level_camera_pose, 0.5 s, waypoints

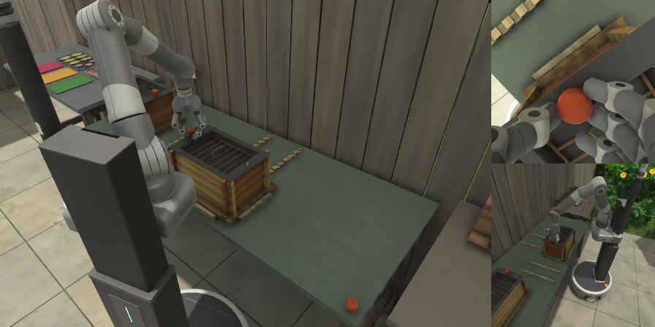R -264 778 1291, 0 100 2, 99 0 14, 24, tips 0 -23 176, 30 19 178, 0 24 179, -30 15 177. Base. Camera 1016, -2 59 80, 100 4 0
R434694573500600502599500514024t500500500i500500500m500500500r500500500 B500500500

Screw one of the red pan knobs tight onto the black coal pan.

R431695574501600500552500415009t500510497i500496498m500490497r500499499
